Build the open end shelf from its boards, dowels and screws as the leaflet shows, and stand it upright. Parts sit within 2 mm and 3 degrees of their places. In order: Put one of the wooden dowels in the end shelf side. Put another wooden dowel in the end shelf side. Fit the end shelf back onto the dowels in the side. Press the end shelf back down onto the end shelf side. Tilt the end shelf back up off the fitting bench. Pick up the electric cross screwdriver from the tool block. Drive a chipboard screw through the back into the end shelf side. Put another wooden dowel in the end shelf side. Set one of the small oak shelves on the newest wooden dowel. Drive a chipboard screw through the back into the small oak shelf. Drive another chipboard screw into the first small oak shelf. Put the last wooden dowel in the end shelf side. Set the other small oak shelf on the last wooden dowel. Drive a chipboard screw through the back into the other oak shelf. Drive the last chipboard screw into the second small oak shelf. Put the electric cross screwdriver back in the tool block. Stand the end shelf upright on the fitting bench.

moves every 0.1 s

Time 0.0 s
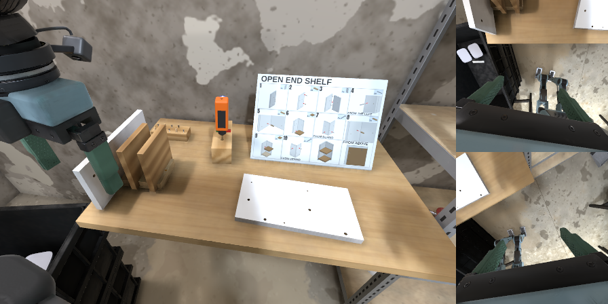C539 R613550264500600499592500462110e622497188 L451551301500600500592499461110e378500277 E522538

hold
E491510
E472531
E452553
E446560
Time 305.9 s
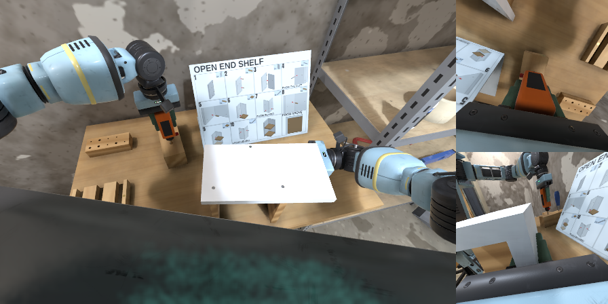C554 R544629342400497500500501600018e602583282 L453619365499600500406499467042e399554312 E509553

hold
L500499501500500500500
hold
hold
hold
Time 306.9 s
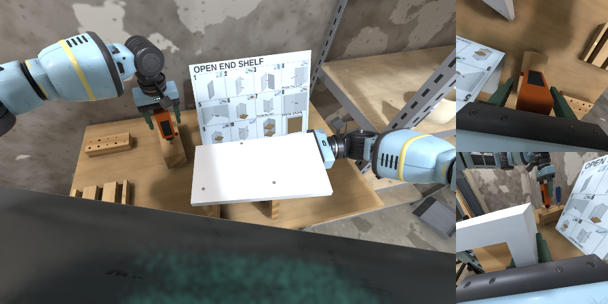C554 R539618341401517500500499600018e615566281 L454615365499600500406499467072e399552312 E509553

R487460501499499485500 L499460500
R486462500498499485500e500444508 L497460499
R484464500497500486500e493443510 L492462496
R482466500498500486500e487447509 L484464492
R481468499497499486500e481451509 L473470486
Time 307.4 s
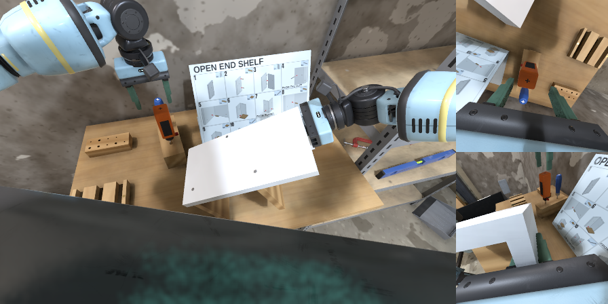C554 R531601341414551501500498600018e614535284 L450594363499600500406499467072e395543310 E509553

R482470499498499486500e476455508 L465471482
R481473499497500487500e475464507 L462474480
R480475499497500488500e474472506 L468477483
R480479499497500489500e473477506 L483489490
R480482499497500489500e469479506
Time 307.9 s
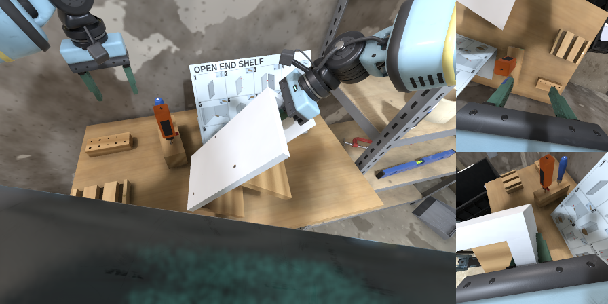C554 R521591342438578501499497600018e597510288 L434581356500600500406500467072e382539301 E509553

R481488499497501488500e467484507 L500502499
R482489499498501487500e466488507 L500500500
R482491499498501487500e466493507
R483494498498500487500e464497508
R485498498497500486500e464502508
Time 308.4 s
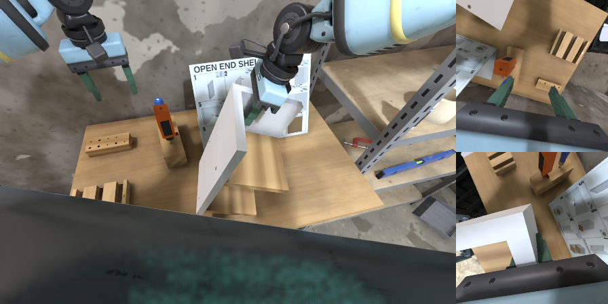C554 R512588341463593502500498600018e574500290 L434581355499600500406499467072e382539300 E509553

R487502498498501486500e465507509
R488503498498500486500e466510509
R489506498497500488500e471515510
R493507497497500491500e479516510
R496503498498500496500e488512508
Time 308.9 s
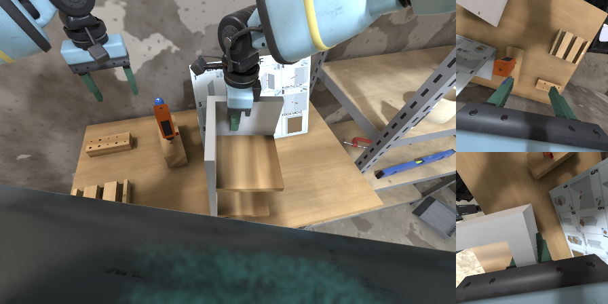C554 R505593342493600502499498600018e557503293 L434582356499600499406499467072e383539301 E509553

R499502498497500498500e496512508
R501503497e500514510
R501501498e502512508
R500500498e502509506
Re499507504
